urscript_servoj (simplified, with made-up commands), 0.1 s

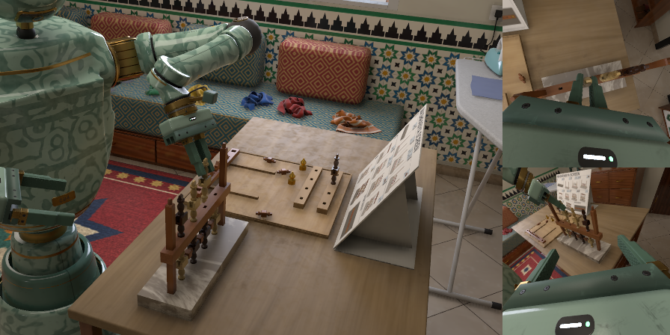R joints 88 76 -82 130 -69 27 -42, 462 -157 264, 36 88 -33, 93 -38 0, 110. L joints 120 48 -102 134 -143 95 61, 488 151 235, 57 0 -82, 0 -100 0, 13. Torso joints 282. Base. Camera 1219 -505 752, -60 66 -46, 72 69 6
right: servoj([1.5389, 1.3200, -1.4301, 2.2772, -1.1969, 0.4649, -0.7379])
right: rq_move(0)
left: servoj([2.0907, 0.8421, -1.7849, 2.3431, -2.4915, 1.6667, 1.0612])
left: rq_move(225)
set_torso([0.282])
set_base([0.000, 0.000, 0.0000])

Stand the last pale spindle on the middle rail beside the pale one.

right: servoj([1.5388, 1.3201, -1.4304, 2.2766, -1.1979, 0.4643, -0.7384])
left: servoj([2.0858, 0.8311, -1.7909, 2.3402, -2.5045, 1.6776, 1.0810])
left: rq_move(255)
